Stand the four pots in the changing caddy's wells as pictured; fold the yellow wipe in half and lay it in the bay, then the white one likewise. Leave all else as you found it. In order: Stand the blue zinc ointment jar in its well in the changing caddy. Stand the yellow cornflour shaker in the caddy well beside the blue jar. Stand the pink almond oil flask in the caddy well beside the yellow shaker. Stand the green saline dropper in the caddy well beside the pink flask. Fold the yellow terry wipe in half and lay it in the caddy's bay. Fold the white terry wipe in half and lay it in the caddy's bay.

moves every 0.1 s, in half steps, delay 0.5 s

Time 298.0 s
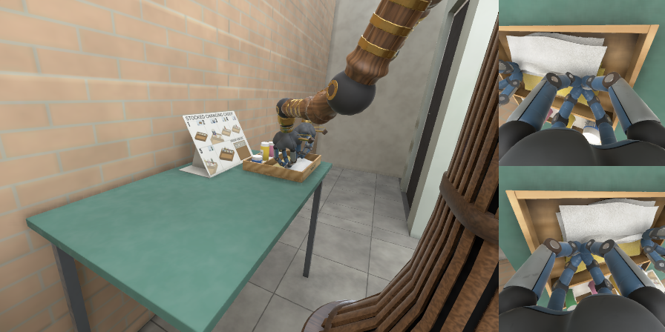C518 R573582556484594470406476476003t500486678i507498674m499509675r486505677e658449544 L550582514517594530530524408003t500513677i513499676m499490675r483496678e562499392

Rt500484502i521502506m500522505r483495503 Lt500517503i518500504m501478505r486504502
Rt500491501i512501503m500513503 Lt500511502m500487503r488503502
R501498497t500498500i504500501m500504501r496499501 Lt500503500i504500501m500495501r495501501
Lt500499500m499500500r500499500
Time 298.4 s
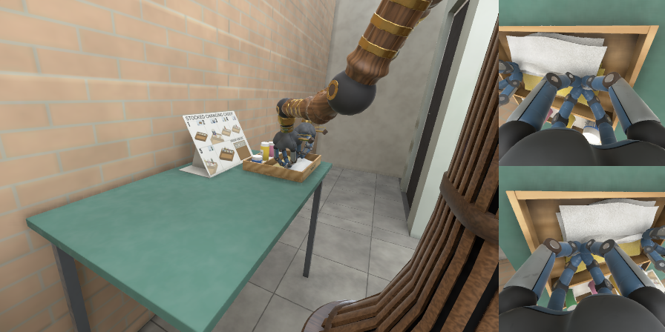C518 R573582556484594470406476476009t500483677i511498674m500512674r484504676e658449544 L550582514517594530530524408009t500517676i515500676m499488674r481497677e562499392

R494498501 L495498502m500501500r502499500
R482498508 L482498508
R472498515e464508503 L471500513500498500500r501500500
R466498517e460508503 L466500517
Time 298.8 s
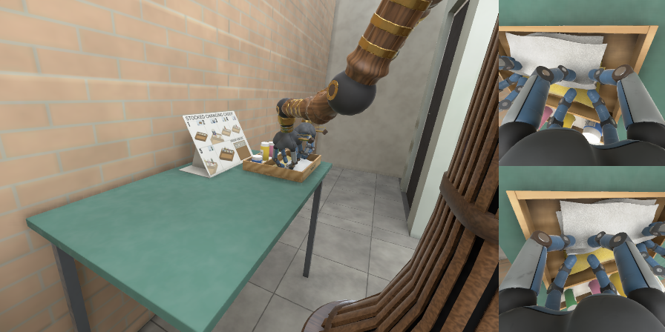C518 R573582556484594470406476476044t500468679i531500679m500532679r468499679e658449544 L550582514516594530530524408045t500533679i531500679m500468679r468501679e562499392

R472492515e468504501 L473492514
R485478505e488492503 L487476506
R497464499e505480507 L497464497
R503456497501500502500e510476509 L502456495
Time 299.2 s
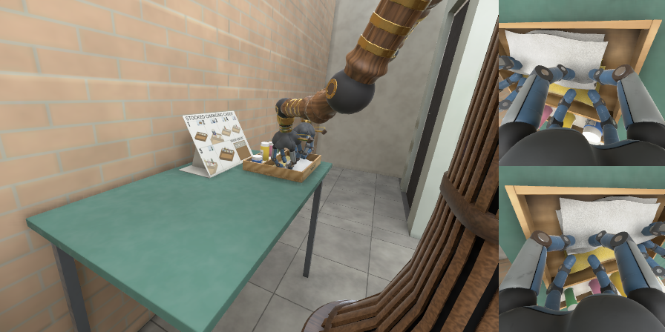C518 R571582557484594470406476476042t500469679i531500679m500531679r469500679e654450544 L547582516516594530530524408043t500531679i531500679m500469679r469500679e560497395

R503450497 L503452497
R501446497 L502448499
R499452498 L500454500
R499474498 L499474498
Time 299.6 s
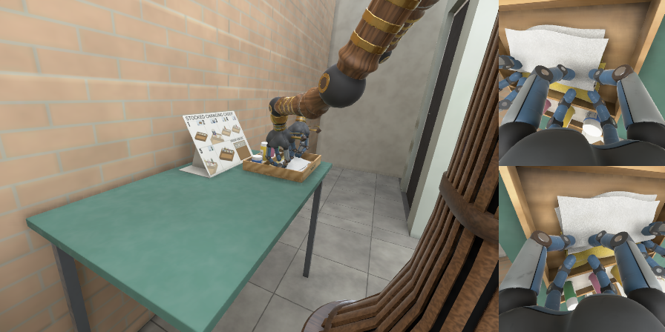C518 R565579560484594470406476476042t500469679i531500679m500531679r469500679e652447546 L542578519516594530530524408043t500531679i531500679m500469679r469500679e558496397

hold
hold
hold
R526480491t500495500i505500500m500504500r496500500 L518480477t500504500i504500500m500495500r496500500
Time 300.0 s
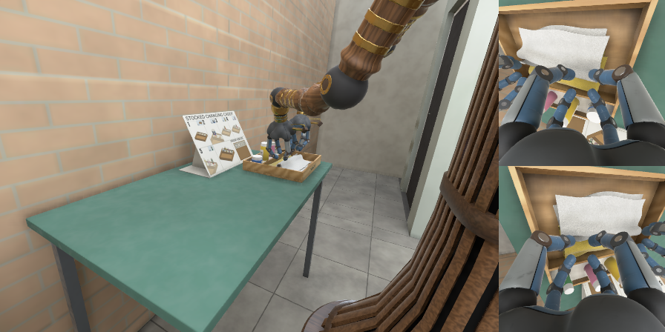C518 R566568560483594471406476476042t500469679i531500679m500531679r469500679e656440548 L543568519516594530530524408043t500531679i531500679m500469679r469500679e558496396

R553458487t500490500i510500500m500510500r490500500e549464502 L535460456t500510500i510500500m500490500r490500500
R574442485t500485500i515500500m500515500r485500500e568450501 L550444441500502500500t500515500i515500500m500485500r485500500
R583436481t500483500i518500500m500518500r482500500e578448494 L558438433t500517500i518500500m500482500r482500500
R586436482t500485500i516500500m500516500r484500500 L558438433t500514500i516500500m500484500r484500500
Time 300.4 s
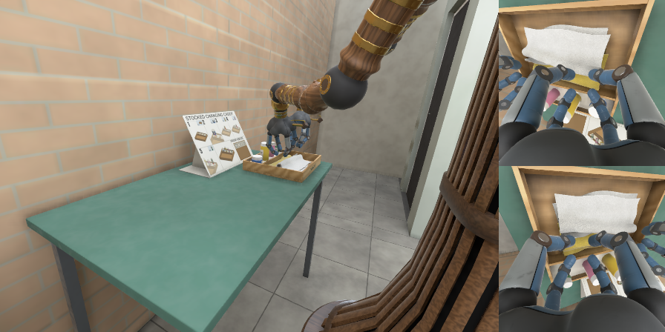C518 R565567560483594470406475476042t500469679i531500679m500531679r469500679e656440548 L542567519516594530531524408043t500531679i531500679m500469679r469500679e558496396

R579440485t500491500 L553442437
R561454489 L542456451m500495500
R542468490 L529470466
R521484493 L516484482
